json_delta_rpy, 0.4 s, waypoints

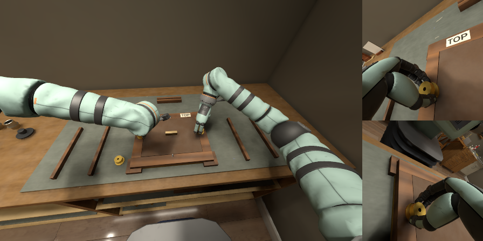R 485 -128 58, 0 0 -100, -80 59 0, 21, tips 12 21 104, 20 54 105, 5 55 106. L 485 121 56, 0 0 -100, -76 -65 0, 21, tips 13 -22 105, 20 -55 105, 5 -56 105. Base. Camera 183 -9 464, 66 -8 -75, -9 -100 2

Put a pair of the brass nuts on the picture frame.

{"right": {"position": {"x": 0.1, "y": -0.3, "z": -1.5}, "rotation": {"roll": 0.1, "pitch": 0.1, "yaw": -4.6}, "grip": 0.07, "thumb": {"thumb_x": 2.8, "thumb_y": 13.0, "thumb_z": -4.0}, "index": {"index_x": -1.1, "index_y": -6.3, "index_z": -2.0}, "middle": {"middle_x": 0.0, "middle_y": -6.0, "middle_z": -3.0}}, "left": {"position": {"x": -0.1, "y": 0.0, "z": -0.7}, "rotation": {"roll": 0.0, "pitch": 0.0, "yaw": -4.7}, "grip": 0.08, "thumb": {"thumb_x": 0.7, "thumb_y": -13.6, "thumb_z": -3.4}, "index": {"index_x": -1.6, "index_y": 5.7, "index_z": -1.6}, "middle": {"middle_x": -0.2, "middle_y": 7.9, "middle_z": -2.9}}, "base": {"forward": 0.0, "left": 0.2, "turn_left": 0.0}}
